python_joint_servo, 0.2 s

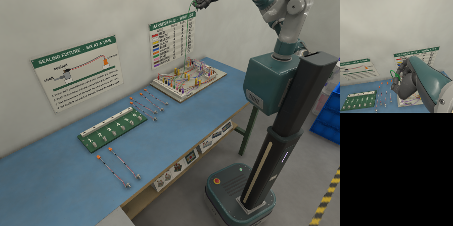R joints 119 12 -61 98 77 -85 112, 428 201 1342, 8 71 -70, 100 -8 4, 0, tips 19 37 105, 19 56 107, 6 45 62, -10 44 56, -22 42 50. Torso joints 642. Base. Camera -473 777 1608, 68 -33 -65, -45 -90 -1
arm.servo_j([2.075, 0.202, -1.064, 1.709, 1.340, -1.488, 1.958])
arm.gripper.move(0.000)
arm.move_thumb(0.019, 0.037, 0.105)
arm.move_index(0.019, 0.056, 0.107)
arm.move_middle(0.006, 0.045, 0.062)
arm.move_ring(-0.010, 0.044, 0.056)
arm.move_little(-0.022, 0.042, 0.050)
torso.move(0.642)
base.move(0.000, 0.000, 0.000)

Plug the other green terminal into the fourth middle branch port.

arm.move_thumb(0.019, 0.043, 0.103)
arm.move_index(0.020, 0.048, 0.102)
arm.move_middle(0.006, 0.045, 0.061)
